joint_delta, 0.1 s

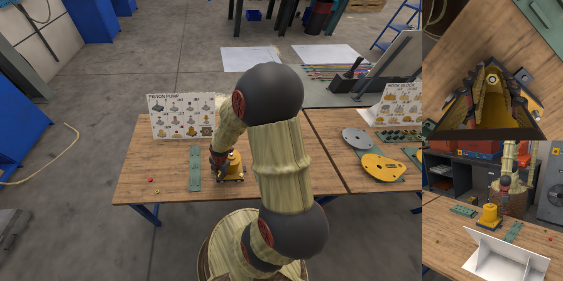R joints 5 3 33 124 -10 17 -111, 395 -45 908, 3 -6 -100, 90 43 0, 25. Torso joints 252. Base. Camera 44 161 1737, 56 -25 -79, -40 -92 0

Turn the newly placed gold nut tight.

R498495505498493502539489 B500500500
